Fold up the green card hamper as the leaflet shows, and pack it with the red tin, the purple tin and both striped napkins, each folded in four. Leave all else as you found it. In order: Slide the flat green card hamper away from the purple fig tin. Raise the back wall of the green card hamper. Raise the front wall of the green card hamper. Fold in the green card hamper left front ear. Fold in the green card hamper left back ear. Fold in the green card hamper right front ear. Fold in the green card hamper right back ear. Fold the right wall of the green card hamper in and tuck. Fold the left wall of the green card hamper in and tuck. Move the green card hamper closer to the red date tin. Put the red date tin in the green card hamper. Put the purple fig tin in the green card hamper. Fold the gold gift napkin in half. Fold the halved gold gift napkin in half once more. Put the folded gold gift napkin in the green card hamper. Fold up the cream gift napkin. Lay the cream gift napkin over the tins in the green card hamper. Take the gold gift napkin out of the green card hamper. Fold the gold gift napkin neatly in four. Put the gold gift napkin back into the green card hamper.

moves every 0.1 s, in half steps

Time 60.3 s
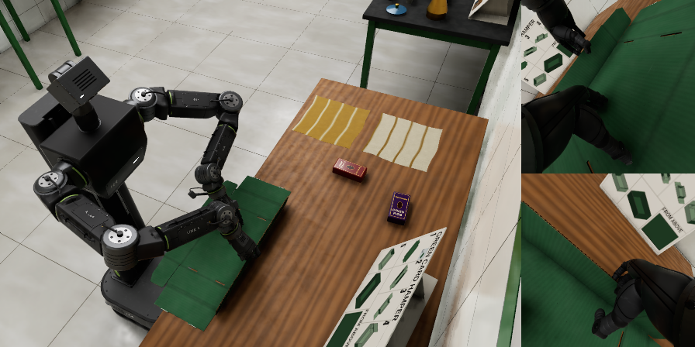C549 R467800431480597511585523453034t513507593i513571593m505537563r492534556l482533551e394732397 L449812469497600504438495578080t513511603i518411604m504410605r489410602l476412586e452754559

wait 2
Lm500494500
Ri500499501
hold
R499500498
hold
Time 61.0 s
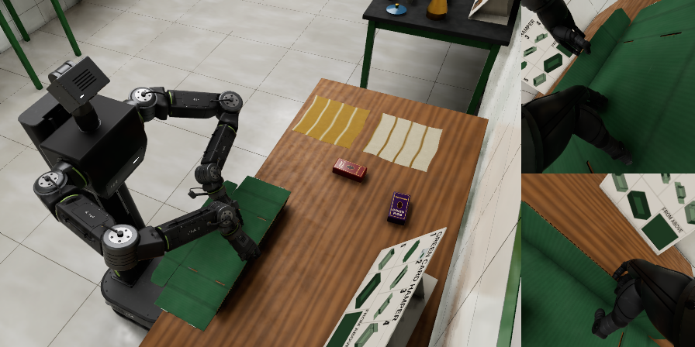C549 R467800431480597511585523453035t513507593i513572594m505537563r492534556l482533551e394732397 L449812469497600504438495578080t513511603i518411604m503410605r489410602l476412586e452754559

Ri500498500
Ri499498500
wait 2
R505504496
R512508493i500498499
R517514489 Lm500495500
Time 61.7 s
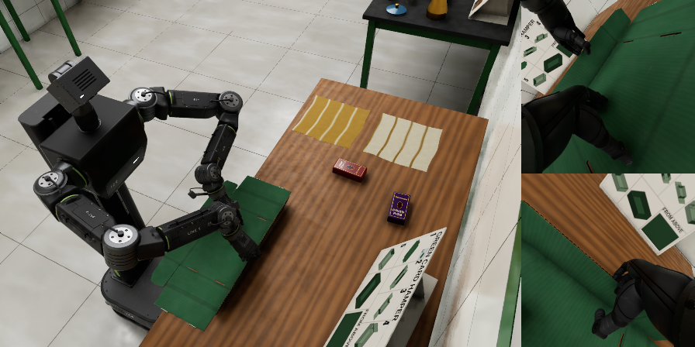C549 R468801431480597511585523453034t513507593i512571594m505537563r492534556l482533551e394733397 L449812469497600504438495578080t513511603i518411604m503410605r489410602l476412586e452754559

R519516488
R519516488
R517518489
R513518491i500500501
